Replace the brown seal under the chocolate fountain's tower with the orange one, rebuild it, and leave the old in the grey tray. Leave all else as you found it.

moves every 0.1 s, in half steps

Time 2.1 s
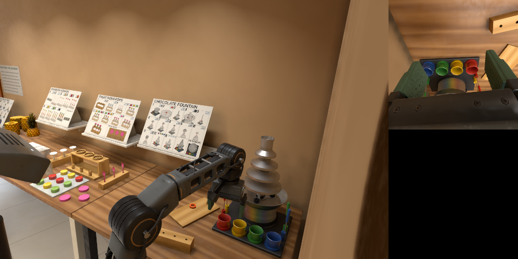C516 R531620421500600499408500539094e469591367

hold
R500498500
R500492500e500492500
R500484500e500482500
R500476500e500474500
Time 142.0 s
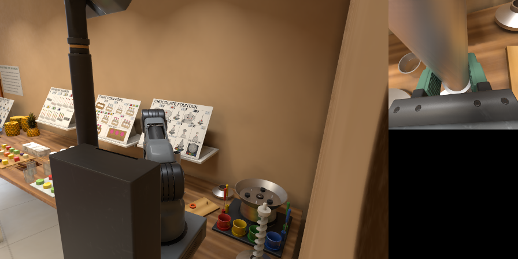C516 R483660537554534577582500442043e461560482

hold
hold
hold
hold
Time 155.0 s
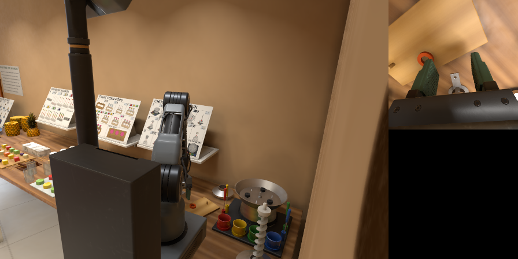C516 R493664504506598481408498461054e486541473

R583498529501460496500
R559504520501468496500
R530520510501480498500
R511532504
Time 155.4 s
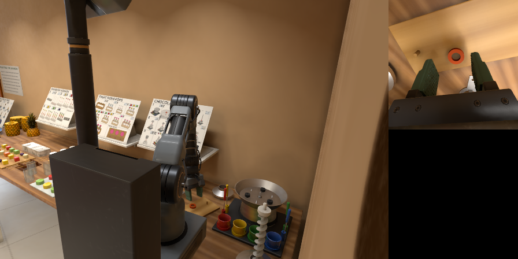C516 R506666508512598484420500440054e492544474

R504526501
hold
hold
hold
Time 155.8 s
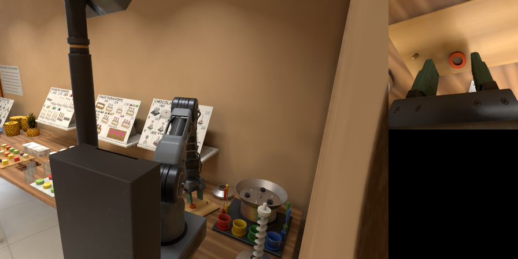C516 R507669508512598484420500440054e493546476

R495518496
R494536494498498499500
R495542496
R498534499
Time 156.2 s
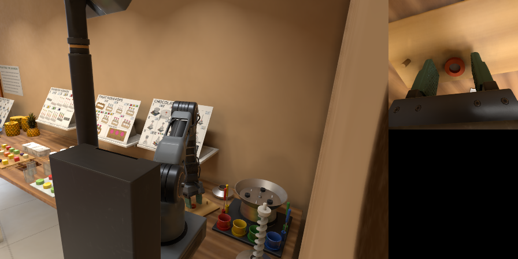C516 R506676508513598483421500439054e493550478

R500518500
R500506500
hold
R501500498500500500478
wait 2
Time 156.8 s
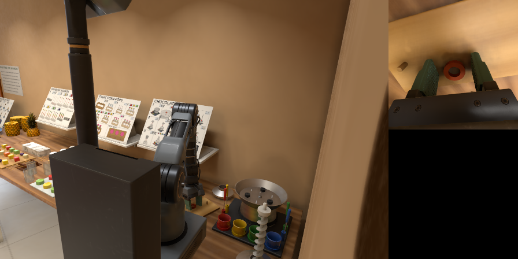C516 R506677507513598483421500439054e493552479

hold
hold
hold
hold
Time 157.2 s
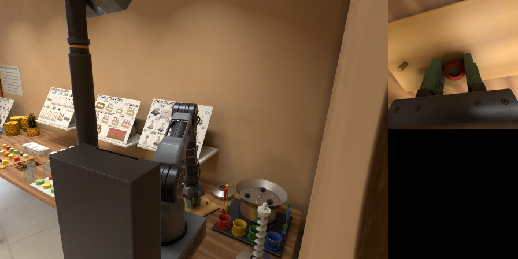C516 R506677507513598483421500439034e493552479

hold
R500500500500500500497
hold
hold
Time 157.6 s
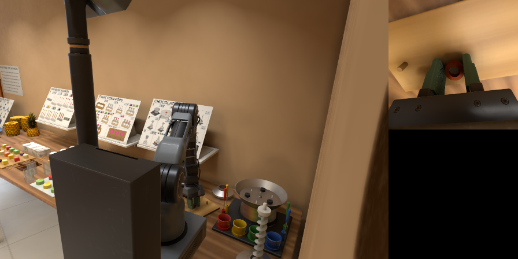C516 R506677507513598483421500439030e493552479

hold
R500480500
R502456501
R512430496500498500500
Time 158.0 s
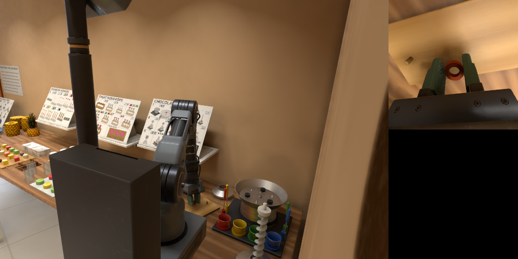C516 R506671507513598483421500439030e493549477

R525414488498496499500
R542404483498496499500
R556402479499494497500
R566404474497494497500
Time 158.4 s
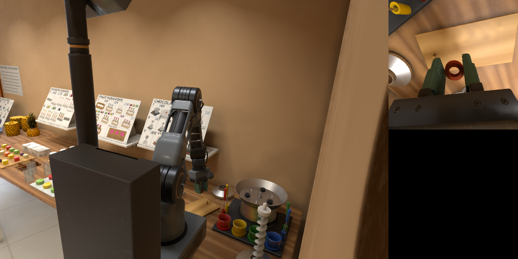C516 R516651504514598483423500436030e495535466

R574408475497494497500
R584416478499492497500
R591428481501492498500
R603448485498492499500
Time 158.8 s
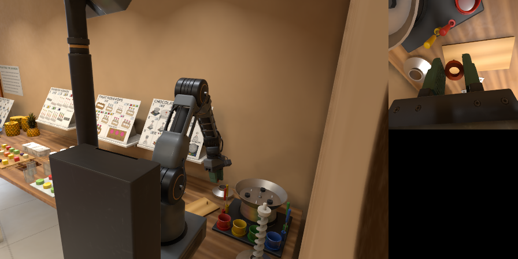C516 R534634499516597484427501432030e499526454

R612470488498492499500
R618492490500490500500
R620504489500490500500
R620510489500490500500
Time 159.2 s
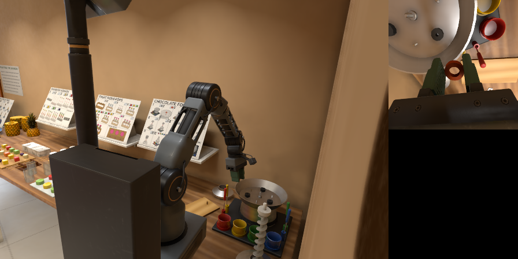C516 R559632497516597484432500427030e509529452

R618514490500490500500
R610516489502490501500
R596516491503490499500
R570520493503492499500
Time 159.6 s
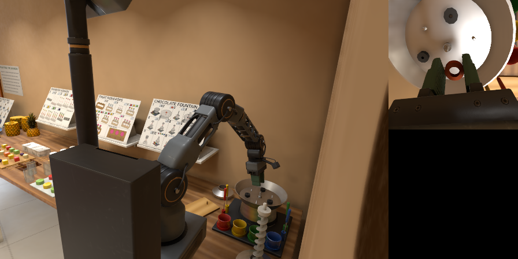C516 R581635495517598487437500422030e522537453

R544526496502494501500
R521536501
R506538500500498500500
R500526500
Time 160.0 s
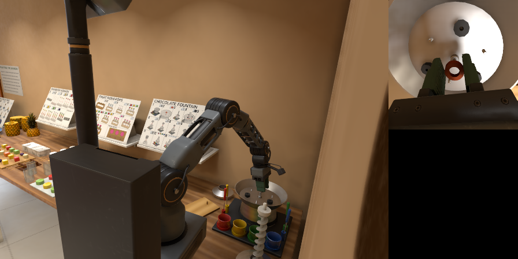C516 R585642494516598487439500421030e526543454

hold
hold
hold
R501512503
R502524501
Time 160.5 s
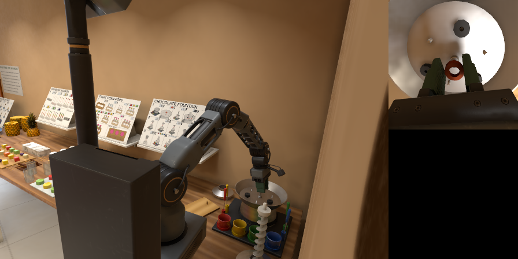C516 R585643494516598488439500421030e527544455

R500530500
R500526500
R500516500
hold
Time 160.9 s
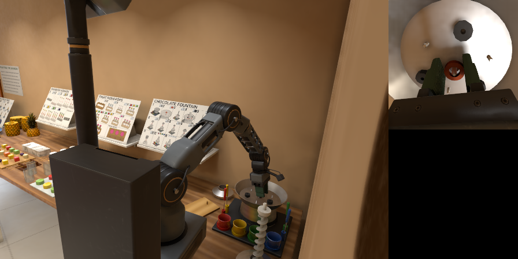C516 R585648494516598488439500421032e528547456

hold
hold
R500502500500500500496
R500506500500500500509
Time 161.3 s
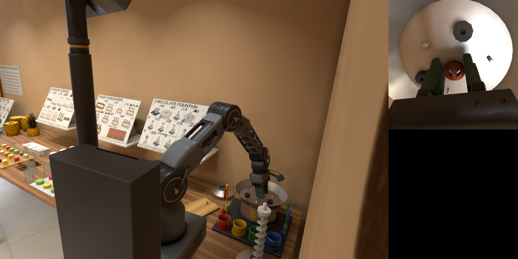C516 R585649494516598488439500421033e528547456

R500508500
R502508501
R500508500
R500508500
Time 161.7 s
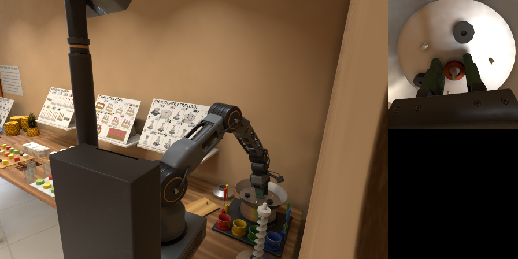C516 R585651494516598488439500421034e529548456

R500508500
R500510500
R500508500
R500500500
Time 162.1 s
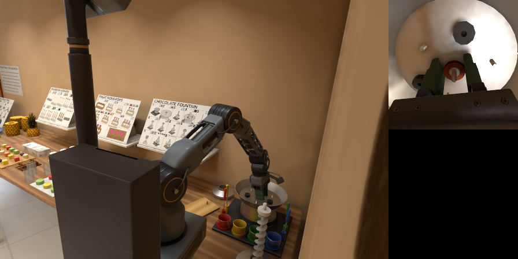C516 R585652494516598488439500421034e529549457

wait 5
R500500500500500500513
hold
hold
hold
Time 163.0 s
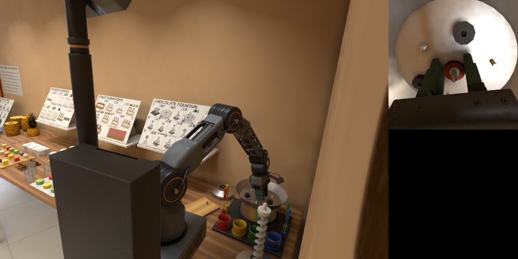C516 R585652494516598488439500421036e529548457

hold
hold
hold
hold
R500478500
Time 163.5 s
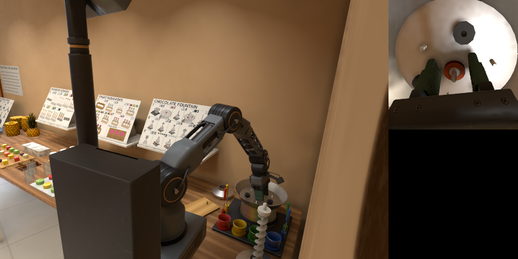C516 R585651494516598487439500421047e529549457

R497456501498500499520
R491448501494498498500
R480454504486494497500
R456466512474488495500
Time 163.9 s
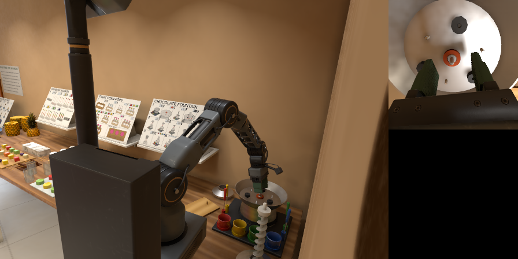C516 R582641495518596481441495419059e526543456

R427476521467484493500
R402474525465484486500
R390470525469488481500
R385470526479496474500
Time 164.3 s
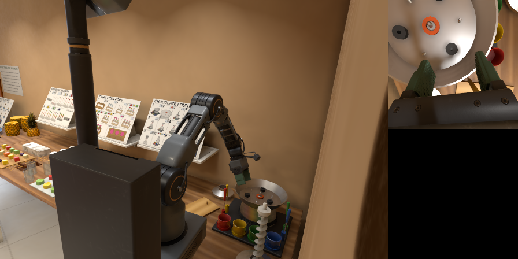C516 R561635500532587462448482416067e513540462

R385480528492500468500
R386502528505494466500
R390524525512482466500
R395538523512466470500
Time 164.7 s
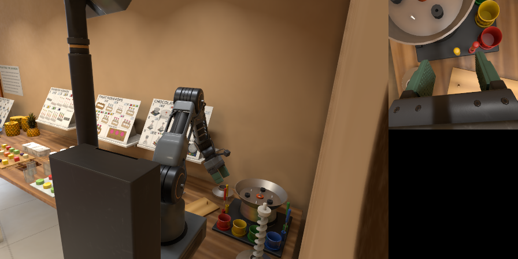C516 R537637506557577470454499411067e497536466

R399540522510452476500
R404538520505444480500
R405534518499442478500
R403530517499442478500
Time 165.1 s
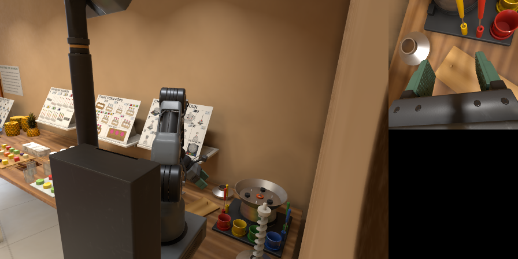C516 R516644510575566499494506400067e482537469

R403526517500444477500
R403522517502444477500
R403522517503442478500
R402518519505442479500
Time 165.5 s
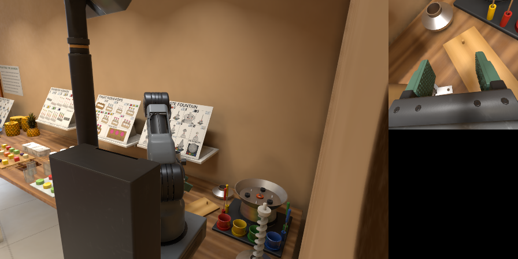C516 R495649513578553534537505407067e465542472

R405516522507442479500
R413514531508442482500
R422512536508442482500
R442510539508450484500
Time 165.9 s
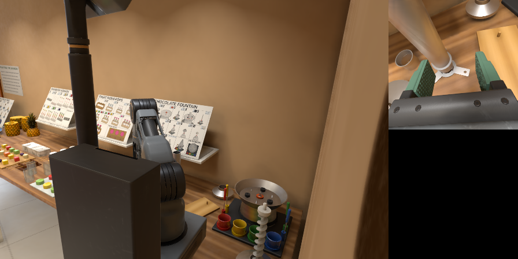C516 R477652520563539567572502431067e453548473

R464512538507460486500
R491514537505476491500
R512518532
R514512520
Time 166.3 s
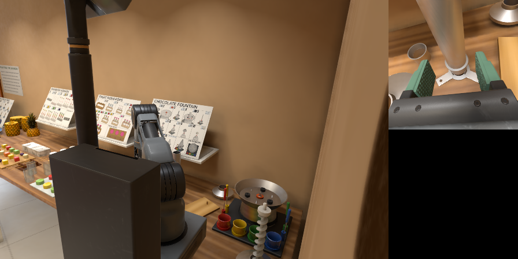C516 R476655527555534576581500442067e453554476

R508504507500500500500
hold
hold
R509504511
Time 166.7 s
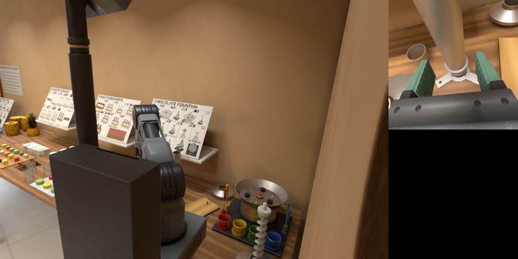C516 R476655528555534577581500442067e454555477

R516510522
R523514531
R526516536
R523514531
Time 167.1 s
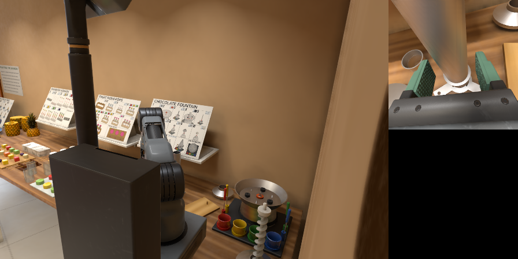C516 R481659535555534576581500442067e458558480

R517510523
R509504511
R503502503
hold
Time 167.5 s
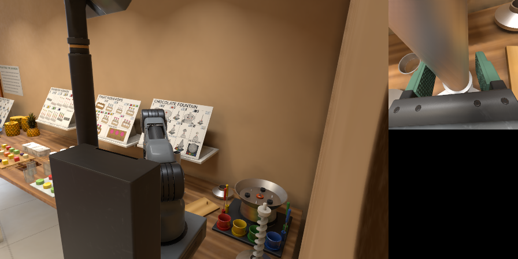C516 R483660537555534576581500442067e460560482

R500500500500498500469
hold
hold
hold
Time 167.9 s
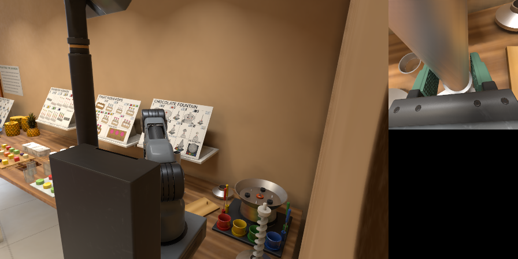C516 R483660537554534577582500443048e461560482

hold
hold
hold
hold
R502478501500502500490
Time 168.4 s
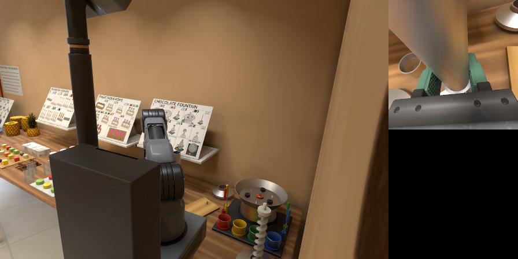C516 R483659537554534577582500442043e461560482

R504456499
R523448495500506500500
R544456488500512500500
R574464475499518502500
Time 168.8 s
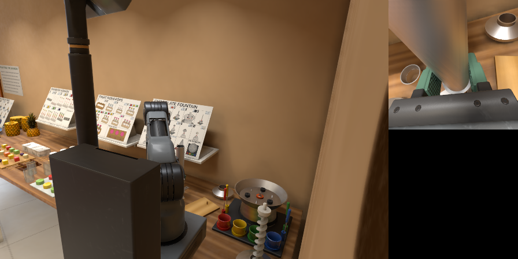C516 R489650535559535573578500438043e464552478

R598468462499524502500
R609470449500530500500
R611476443501530498500
R611482460501524496500
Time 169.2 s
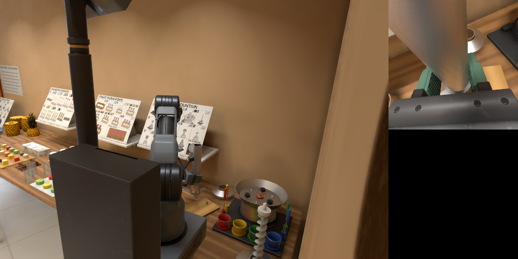C516 R512644525572535560564500423043e476545476

R610482483501514496500
R596464499501500498500
R579440504502490501500
R564412511504490501500
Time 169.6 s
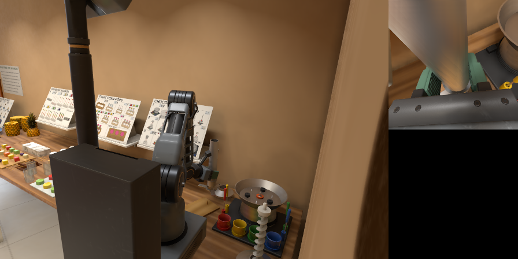C516 R532635525571535561565500424043e490539471

R557396518502498501500
R565400520503510499500
R582418514505520498500
R602452493503528497500
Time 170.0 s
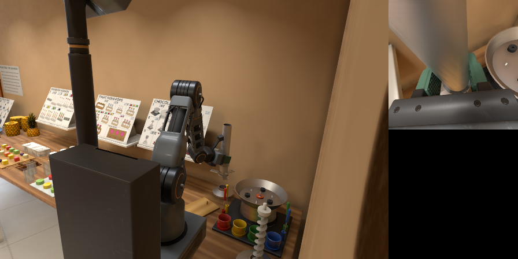C516 R547616528577533555558502418043e494529459

R615480468501534498500
R613500442500538500500
R605506424500538500500
R595504408498540499500
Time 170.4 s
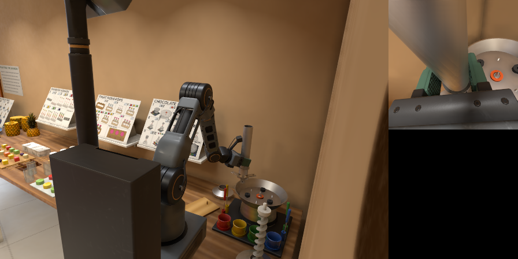C516 R571616516588533532534501406043e503530457

R585502402498540499500
R567500409498536499500
R552502423498532499500
R532520452500522500500
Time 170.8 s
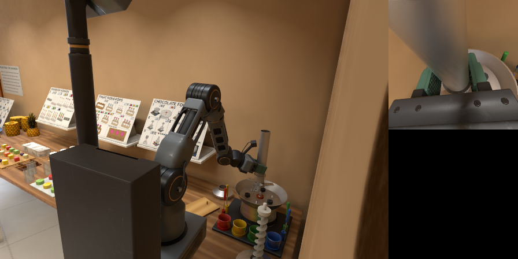C516 R585617498594534509510500400043e509530454

R515540476500512500500
R503546492
R499538497
R498520499
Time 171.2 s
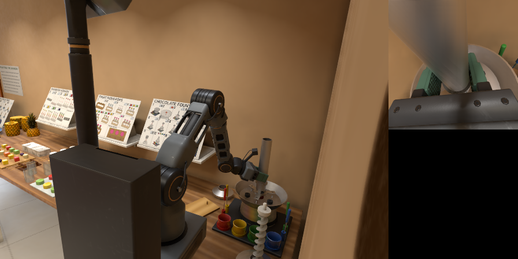C516 R586625496594534507507500400043e513535457

hold
R500500500
hold
hold
R499504497
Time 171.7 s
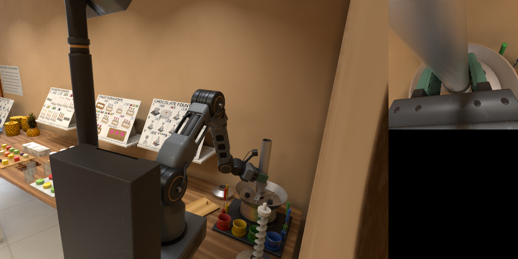C516 R586626496594534507507500400043e514536458

R501508498
R501506498
hold
hold
hold
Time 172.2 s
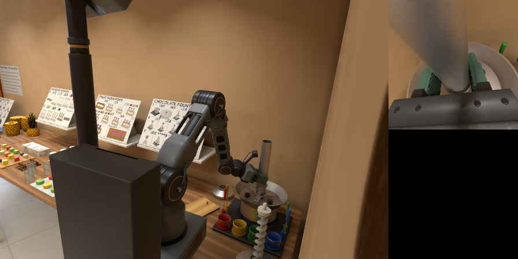C516 R586627496594534507507500400043e514537458

hold
R500502500
R500506500
R499508502
R499506502
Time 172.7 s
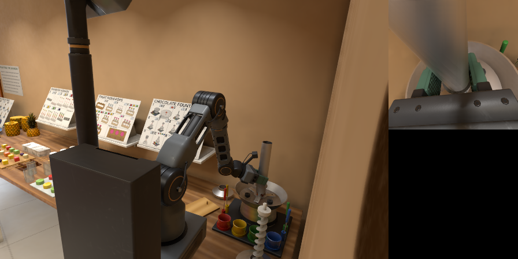C516 R586628496594534507507500400043e515538459

R500506500
R500508500
R500508500
R498506499
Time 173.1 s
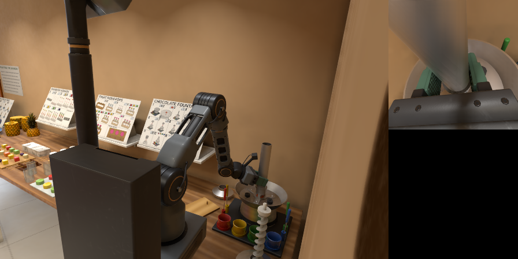C516 R586630496594534507507500400043e515539460

R498506499500500500500
R498508499
R500508500
R500498500
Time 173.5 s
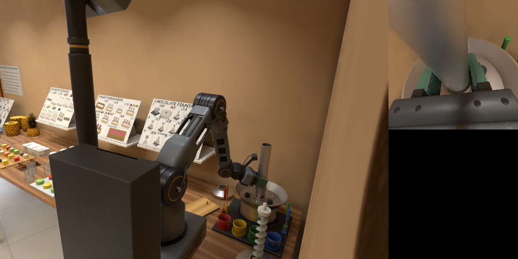C516 R586631496594534507507500400043e516540461

hold
hold
hold
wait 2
R501500498500500500523
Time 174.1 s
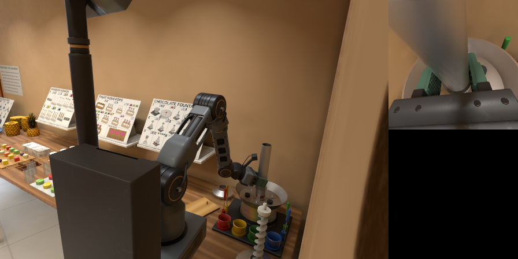C516 R586631496594534507507500400043e515540460

hold
hold
hold
hold
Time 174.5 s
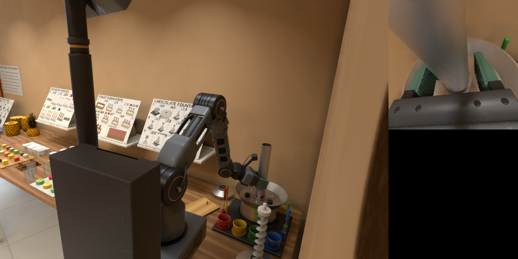C516 R586631496594534507507500400066e516540460

hold
hold
hold
R479492499
R459486496500502500469
